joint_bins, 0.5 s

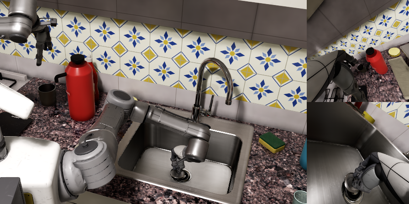R joints 81 18 126 95 -43 -93 -125, 503 -531 34, 8 -1 -100, 95 32 7, 12, tips 16 35 135, 25 61 136, 7 64 136, -11 56 132. L joints 118 44 -69 111 89 -95 92, 559 -30 538, 0 0 -100, -100 0 0, 104, tips 9 10 133, 25 -112 135, 7 -113 135, -11 -113 131. Torso joints 637. Camera -651 -340 1143, 83 -6 -55, -5 -100 3

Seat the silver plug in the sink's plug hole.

122 134 126 124 129 124 127 0 128 128 128 128 126 128 128 128 128 128 128 128 128 128 128 128 128 128 128 255 128 128 128 128 128 128 128 128 128 128 128 128 128
